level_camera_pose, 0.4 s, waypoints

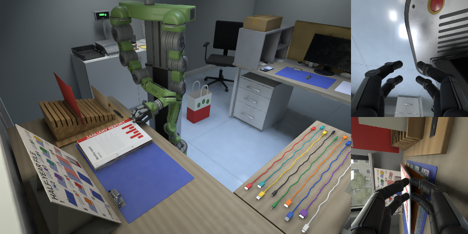R -222 666 980, -76 23 -60, 10 97 24, 1, tips 19 -7 146, 18 10 147, -18 9 147, -18 -7 147. L 34 1172 1344, 26 94 24, -71 2 70, 29, tips 18 23 146, 18 -22 147, -18 -22 147, -18 22 147. Base. Camera 1576, 1 55 84, 100 -1 0
R444666495424523440510597524001t500500500i500500500m500500500r500500500 L508793586526594524429502570029t500500500i500500500m500500500r500500500 B500500500

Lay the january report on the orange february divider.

R444668495428542444527590533009t500494500i500505499m500506499r500492499 Lt500500501i500499500m500499500r500501500
